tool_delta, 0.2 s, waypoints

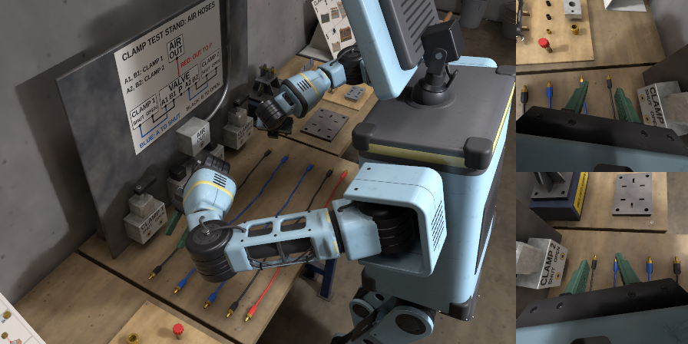R 76 945 1267, 15 76 63, 97 0 -23, 49. L -210 944 797, -48 76 -43, -66 1 75, 49. Base. Camera 1082, 1 67 75, 100 -1 0

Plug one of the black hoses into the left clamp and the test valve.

R491477521488501514491 L499521528511500487491 B500500500
